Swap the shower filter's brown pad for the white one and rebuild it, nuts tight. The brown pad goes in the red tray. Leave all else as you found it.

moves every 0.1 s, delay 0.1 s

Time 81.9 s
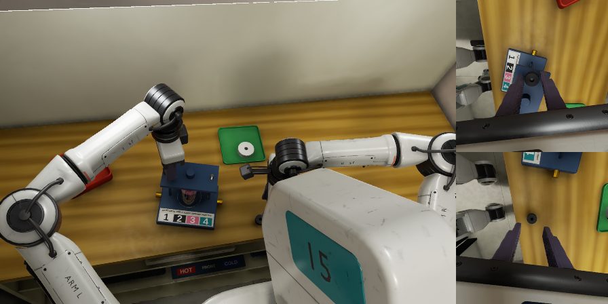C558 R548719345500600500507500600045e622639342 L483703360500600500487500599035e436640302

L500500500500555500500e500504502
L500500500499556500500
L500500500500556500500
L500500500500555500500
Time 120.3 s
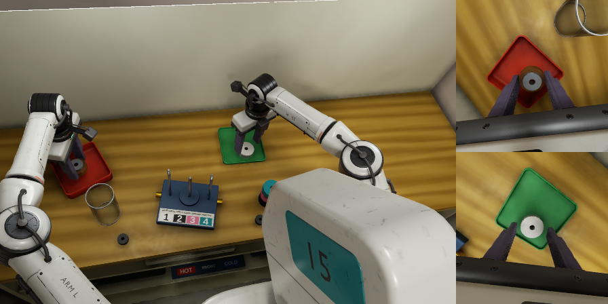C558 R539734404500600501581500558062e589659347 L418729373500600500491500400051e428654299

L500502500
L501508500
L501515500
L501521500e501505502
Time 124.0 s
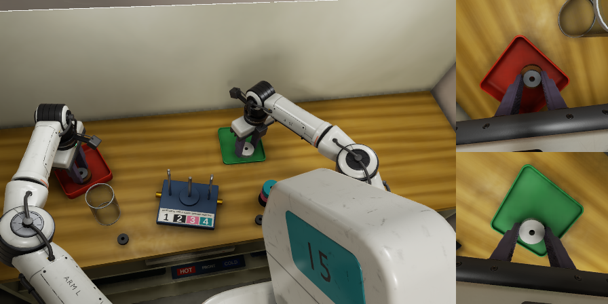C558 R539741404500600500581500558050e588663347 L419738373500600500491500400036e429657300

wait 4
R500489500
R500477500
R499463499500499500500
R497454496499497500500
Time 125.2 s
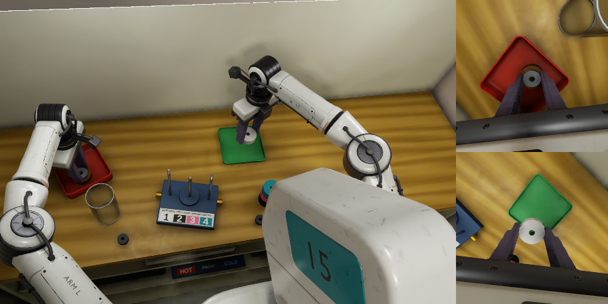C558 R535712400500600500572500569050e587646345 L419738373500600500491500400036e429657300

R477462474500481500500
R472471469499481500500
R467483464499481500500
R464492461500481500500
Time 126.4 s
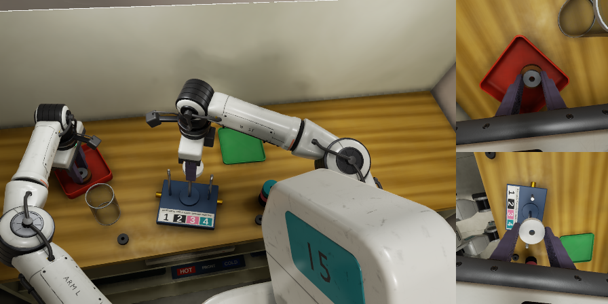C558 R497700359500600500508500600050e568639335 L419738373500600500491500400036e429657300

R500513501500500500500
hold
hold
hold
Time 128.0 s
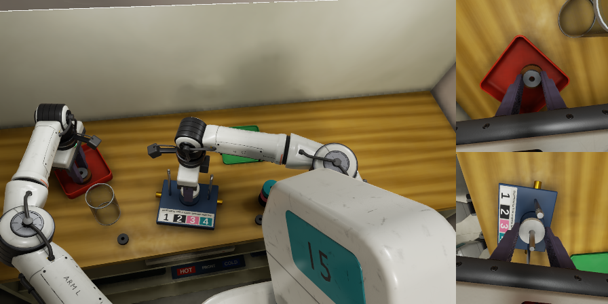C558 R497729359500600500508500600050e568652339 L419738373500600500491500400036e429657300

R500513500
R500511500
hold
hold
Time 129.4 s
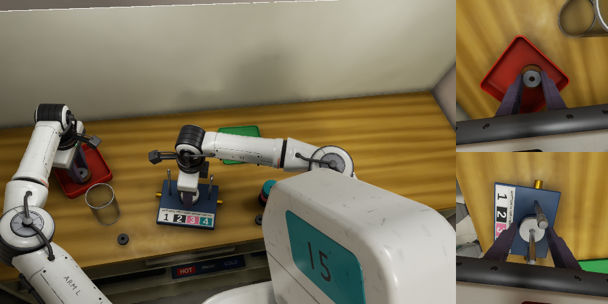C558 R497730359500600500508500600062e569652339 L419738373500600500491500400036e429657300

R500460500 L501478500
R500455500 L504466499
R500455500 L510457499
R500456500 L519454497
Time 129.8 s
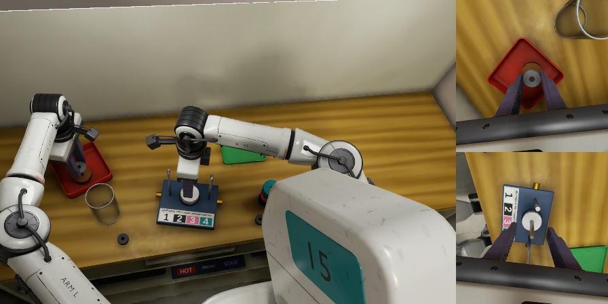C558 R497712359500600500508500600062e569644337 L421724373500600500491500400036e429650298

R501459500 L528455496
R505469500 L534458495
R511480501500500500503 L539462494
R524490503 L543468494
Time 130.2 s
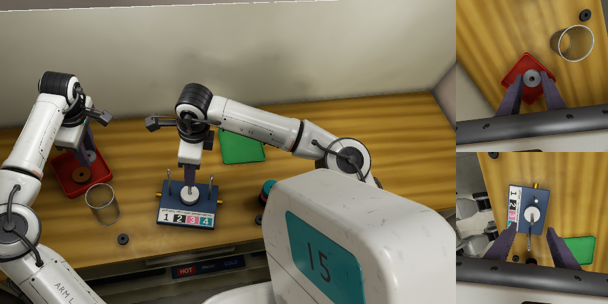C558 R499698359500600500508500600062e570637336 L435705370500600500491500400036e429641295

R536497503 L547474493500499500500
R545500504 L551482492e509483500
R551500504e552491511 L553490492e511485503
R553500505 L554496492
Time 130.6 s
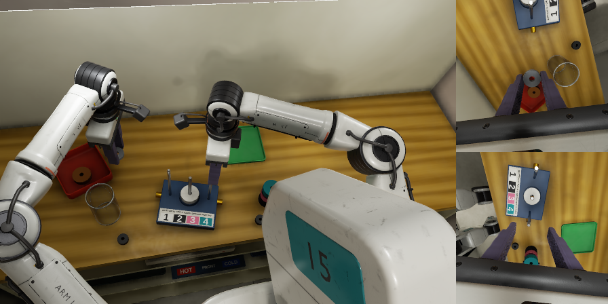C558 R518697360499600501508500600065e590634341 L456697366499600501492501400036e433633295

R554500505 L554499492
R553503504 L554500492
R552507504 L554500492499499499500
R548517504 L552500492
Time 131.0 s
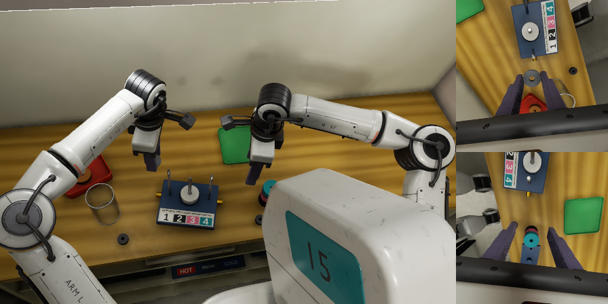C558 R541698362499600500508500600065e614634342 L480697362499600500492500400036e440630299

R541528504 L548501494500500499500
R529537503e526515500 L537507495
R517540501e515515502 L525514496
R507533500e506513503 L512519498
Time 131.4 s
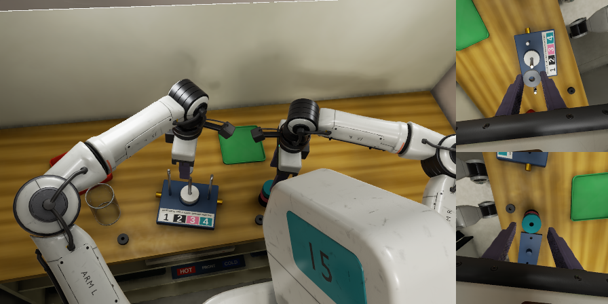C558 R554713362500600500508500600065e626641341 L496700359500600500493500400036e446629303

R502523500500499500500 L503520500
R500512500 L500512500
L500504500
hold
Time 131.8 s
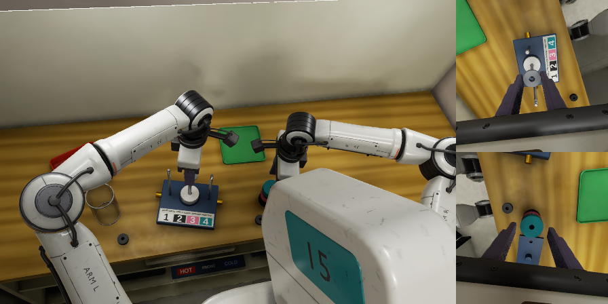C558 R555719362500600500507500600065e627643342 L497705359500600500492500400036e446631304

R500500500 L499500500
hold
hold
R500508500 L500505500500500500497
R499518500 L500510500
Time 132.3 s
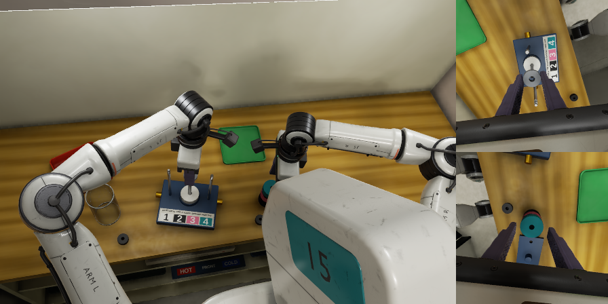C558 R555719363500600500507500600065e627644342 L497705359500600500492500400036e446631305

R499528500 L499513500
R500534500 L500515500
R500536500 L500521500e500505503
R500534500 L500527500500500500497
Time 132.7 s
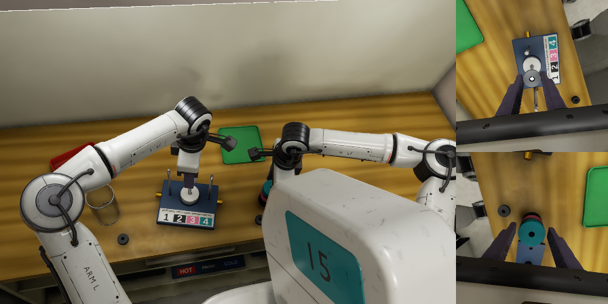C558 R555732362500600500507500600065e626650344 L497712359500600500493500400036e446633306

R500526500 L500532500
R500517500500500500497 L500533500
R500509500 L500527500
L500519500
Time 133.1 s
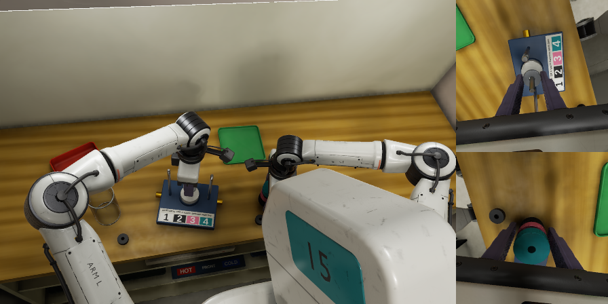C558 R555742362500600500507500600065e625655345 L497725359500600500493500400035e445639308

L500514500
R500499500500500500497 L500511500
L500507500
R500500500500500500497
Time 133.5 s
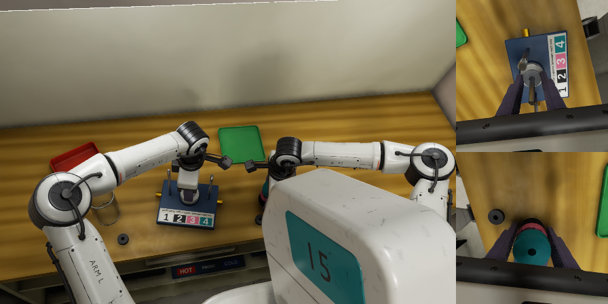C558 R555743362500600500507500600059e625655345 L497731359500600500493500400035e445641309

hold
R500500500500500500497
hold
R500500500500500500497
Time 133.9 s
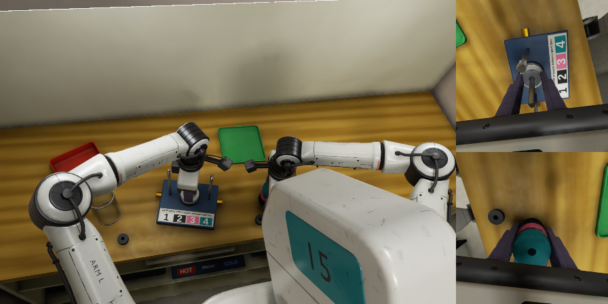C558 R555743362500600500507500600053e625655345 L497731359500600500493500400035e445641309

hold
R500500500500500500497
L500500500500500500515
hold
hold
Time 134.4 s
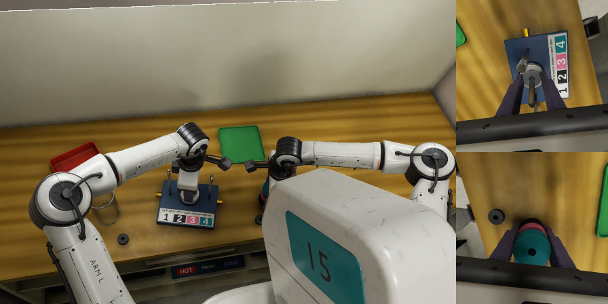C558 R555743362500600500507500600051e625655345 L497731359500600500493500400040e445641309

hold
L500498500
L500490500
R500498500500500500497 L500479500
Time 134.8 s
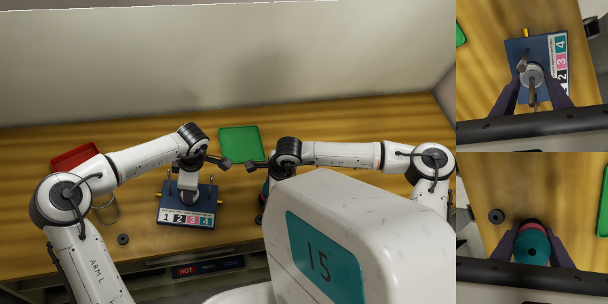C558 R555743362500600500507500600051e625655345 L497730359500600500493500400050e445640309

R500490500 L500467500
R500478500e502486497 L500458500
R499464500 L500453500
R497453500 L500454500
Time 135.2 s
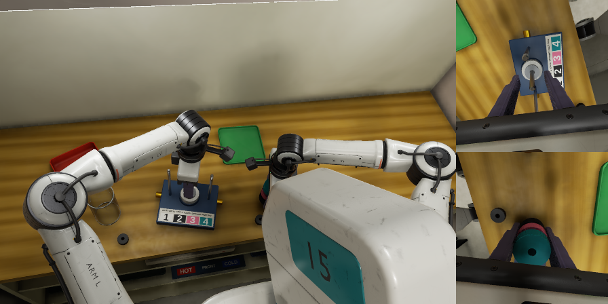C558 R555736362500600500507500600051e626650344 L497715359500600500493500400050e445633305

R493448500 L499459499
R488447499 L497466498
R482448498 L488479497
R476451498 L478490495500500500535
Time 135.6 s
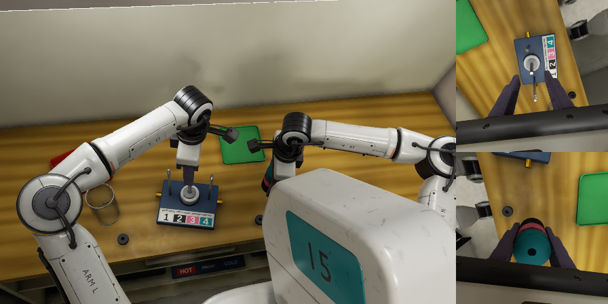C558 R551714362500600500507500600051e622640342 L496698359500600500492500400050e445628302

R467459498e467479497 L464497491e478499481
R459469497e459482498 L454499488
R452481496e452490498 L448500486
R447492495e448497497 L447501486
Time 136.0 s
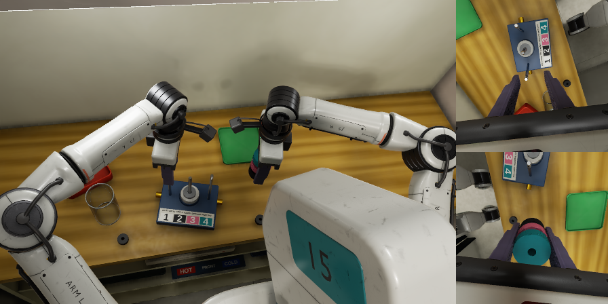C558 R535697361500600500507500600051e605633342 L479697355500600500492500400065e433629292

R445497495 L447501486
R446499496 L447500486
R448500496 L448503486
R451502497 L453508487
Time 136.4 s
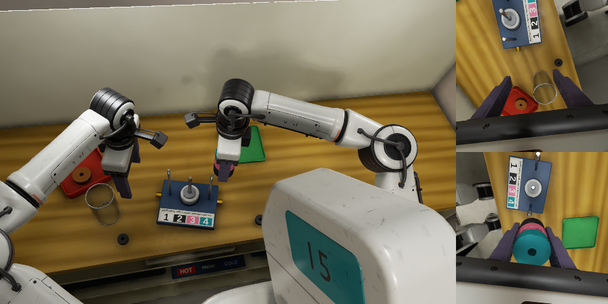C558 R512696360500600499507501600051e580635339 L456697349501600500492500400085e422635280

R462508498 L464517490
R475514499 L476524494
R488518501 L488525497
R496519501 L496520499
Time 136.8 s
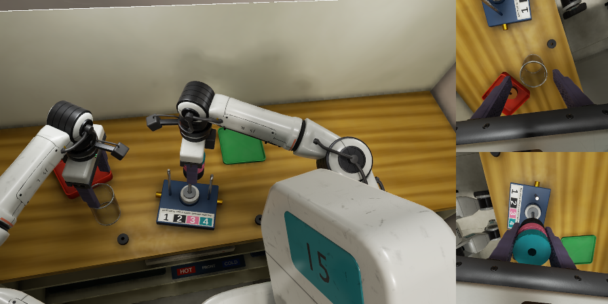C558 R497700359500600499507501600051e568640335 L442705346501600500492500400085e417641274

R500512500 L499511500e500500500
R501504501
L501500500
hold
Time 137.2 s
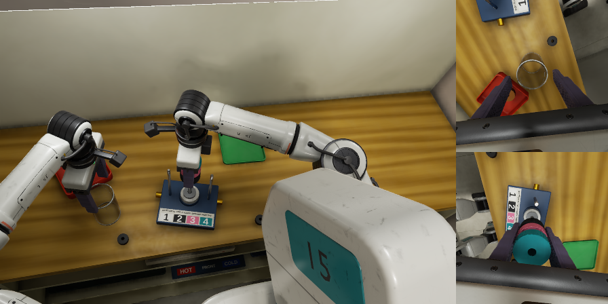C558 R497705359500600500507500600051e568641336 L441709346500600500492500400085e417641274

L500500500
hold
R500502499 L500504500
R500508499 L499512500
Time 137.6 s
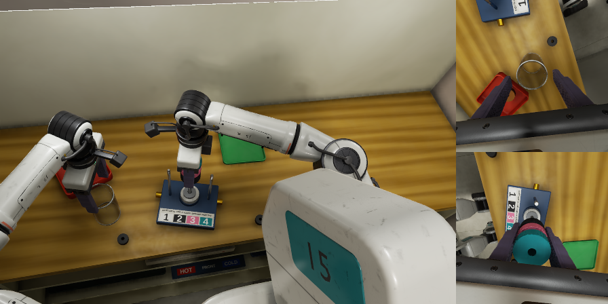C558 R497705359500600500507500600051e568641336 L441710346500600500492500400085e417641274

R500513500 L499521500
R499514500 L500529500
R499516500 L500534500
R500521500 L500533500
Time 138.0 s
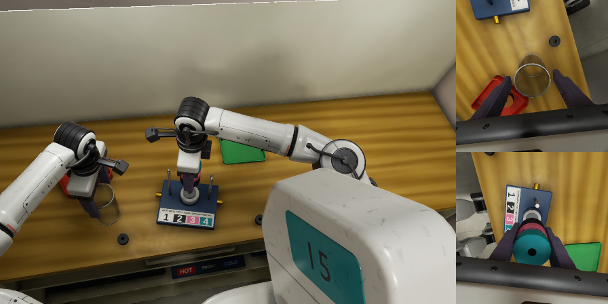C558 R497711359500600500507500600051e569644337 L441722346500600500492500400085e416645276

R500524500 L500528500
R500524500 L500520500
R500522500 L500512500500500500497
R500520500
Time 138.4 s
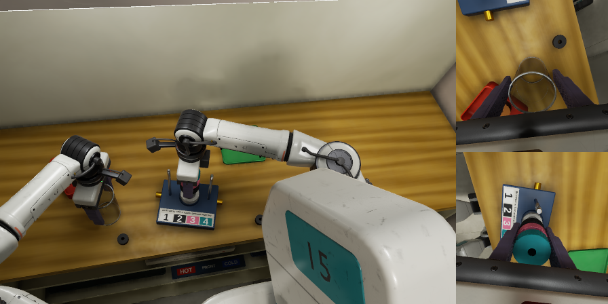C558 R497722359500600500507500600051e569649339 L441731346500600500492500400085e416649277

R500518500 L500501500
R500514500
R500509500 L500500500500500500497
hold
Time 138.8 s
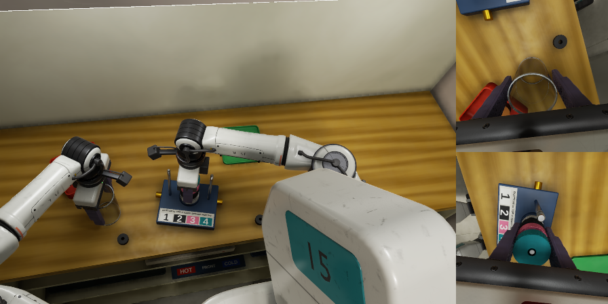C558 R497728359500600500507500600051e569652339 L441731346500600500492500400079e416649277

L500499500500500500497
hold
L500500500500500500497
hold
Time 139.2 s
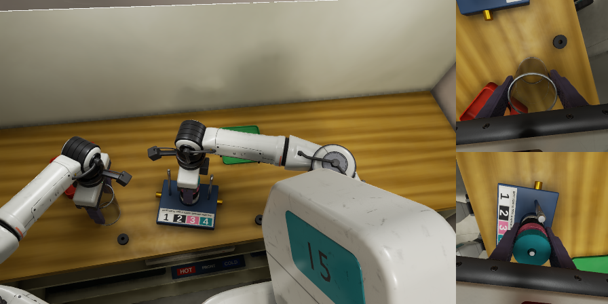C558 R497728359500600500507500600051e569652339 L441731346500600500492500400073e416649277

L500500499500500500497
hold
L500500500500500500497
hold
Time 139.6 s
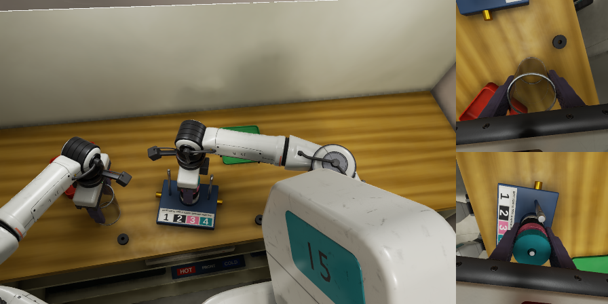C558 R497728359500600500507500600051e569652339 L441731346500600500492500400069e416649277

R500500500 L500500500500500500497
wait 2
R500500499500500500514
hold
R500500500
hold
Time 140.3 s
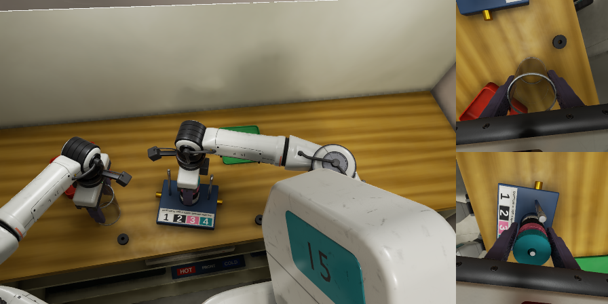C558 R497728359500600500507500600065e569652339 L441731346500600500492500400069e416649277

R500496500
R500487500
R500475500
R500464500
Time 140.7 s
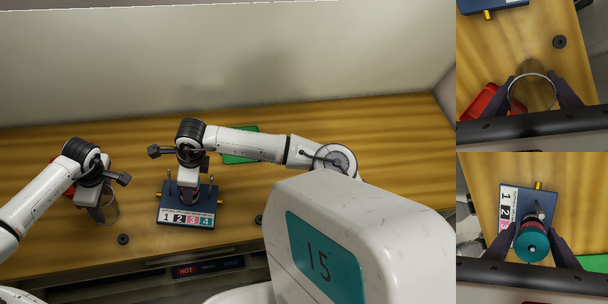C558 R497723359500600500507500600065e569649339 L441731346500600500492500400069e416649277

R500458500
R500456500
R501459500
R502464500
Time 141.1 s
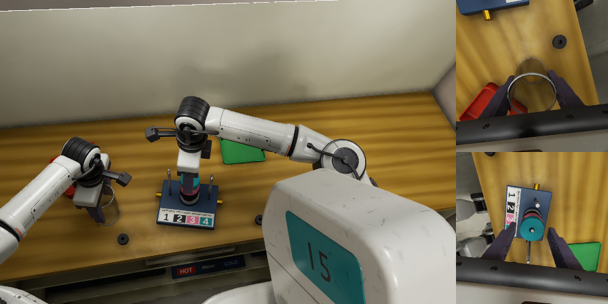C558 R497704359500600500507500600065e569641336 L441731346500600500492500400069e416649277

R507474500
R516486501e516486503
R529495503500501500528 L500495500
R541499503 L500486500
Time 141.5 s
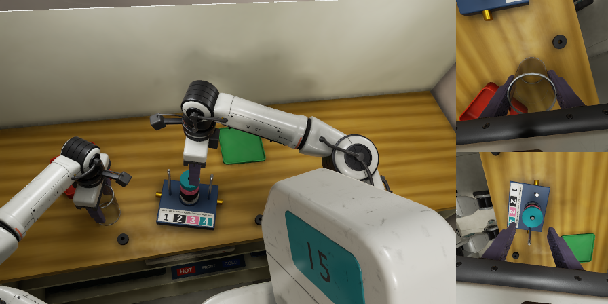C558 R504697359500600500507500600065e576635337 L441731345500600500492500400069e416648277

R549500503 L501472501
R552499503 L502459501e503484496
R553499503 L504450502e505480497
R553500503 L508447502e507480501
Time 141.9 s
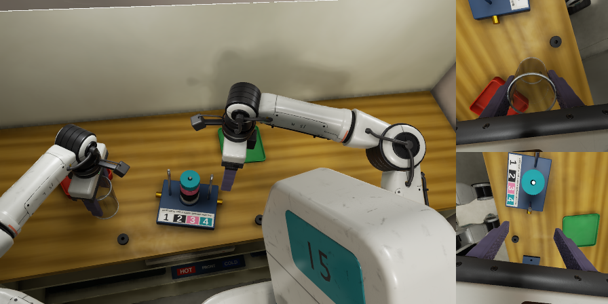C558 R526697360499600501508500600093e599633342 L442714346500600500493500400069e417643275

R553501503 L514447503e510479505
R553501504 L519449505
R552503504 L525454507
R551508503 L534462509
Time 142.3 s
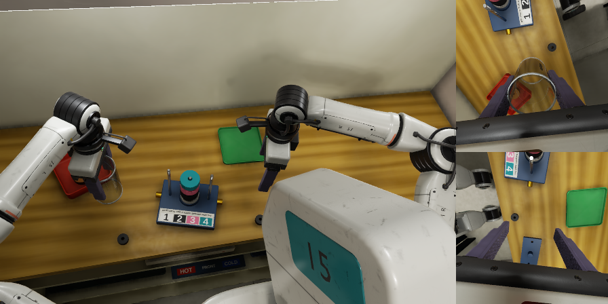C558 R549697361499600500508500600093e622634340 L450692348500600500492500400069e422634279

R550515503 L543473511
R547523503e540513490 L549485513
R543530503 L552494514
R539534502 L553499515
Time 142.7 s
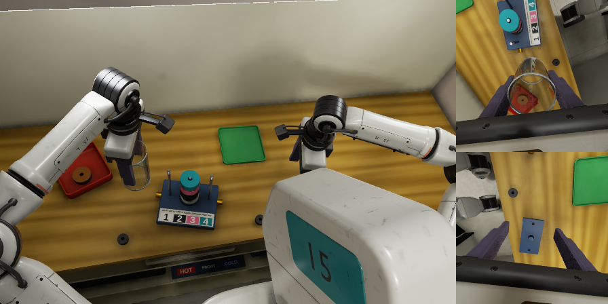C558 R569707362499600500508500600093e640640335 L470684353500600499492499400069e433627289

R537537502 L552500514501499500500e530489524
R534540502 L550500513e531490522
R528542502 L543503511e527495520
R519541502 L532510508e519500516
